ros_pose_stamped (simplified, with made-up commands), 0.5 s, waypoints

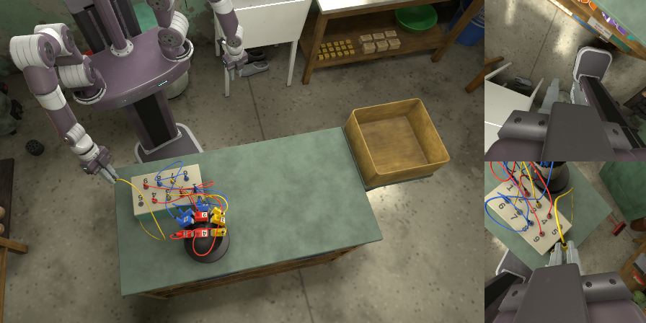R 399 -267 282, 50 11 -86, 56 -80 22, 11. L 211 370 251, 0 -1 -100, -1 -100 1, 26. Base. Camera 1028 -110 1446, -34 22 -91, 53 85 1
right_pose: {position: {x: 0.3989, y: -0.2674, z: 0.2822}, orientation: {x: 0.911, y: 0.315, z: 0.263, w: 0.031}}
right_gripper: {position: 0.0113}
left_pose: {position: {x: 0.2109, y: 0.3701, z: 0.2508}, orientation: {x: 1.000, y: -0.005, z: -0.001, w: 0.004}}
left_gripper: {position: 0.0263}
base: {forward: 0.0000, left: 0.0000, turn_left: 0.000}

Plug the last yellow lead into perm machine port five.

right_pose: {position: {x: 0.4431, y: -0.2582, z: 0.2508}, orientation: {x: 0.783, y: 0.439, z: 0.405, w: -0.173}}
right_gripper: {position: 0.0003}
left_pose: {position: {x: 0.2117, y: 0.3693, z: 0.2509}, orientation: {x: 1.000, y: -0.005, z: -0.001, w: 0.004}}
